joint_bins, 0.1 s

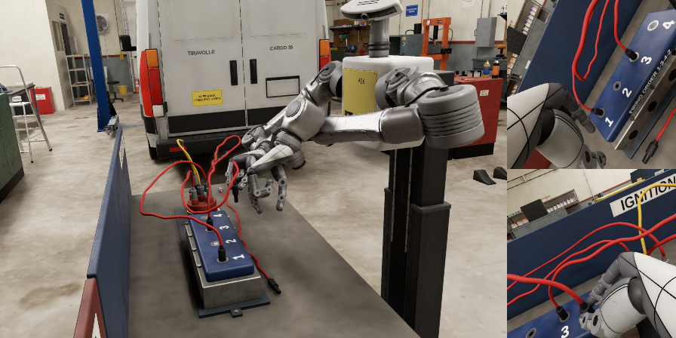R joints 47 26 -77 122 -12 -88 149, 565 83 190, 45 70 -55, 84 -54 0, 4, tips 16 37 134, 17 64 136, 7 48 68, -11 46 60. L joints 54 82 -66 141 39 -80 60, 538 335 214, 2 36 -93, -98 21 6, 18, tips 15 -27 134, 16 -74 136, 7 -47 80, -11 -44 71. Torso joints 829. Base. Camera 809 1255 604, -24 -93 -29, -96 26 -5

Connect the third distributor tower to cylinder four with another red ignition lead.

124 120 135 119 124 122 125 0 128 128 128 128 128 128 128 128 128 128 128 128 121 118 119 124 107 117 132 44 128 128 128 128 128 128 128 128 128 128 128 128 128 128 128 128
